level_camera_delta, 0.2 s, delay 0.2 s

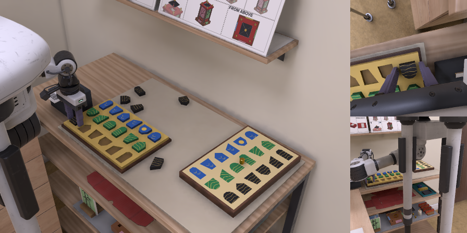R -344 879 1133, 0 100 0, -72 0 69, 49. Base. Camera 1722, 0 61 79, 100 -1 0

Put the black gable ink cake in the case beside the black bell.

R500493500500500500499 B500500500
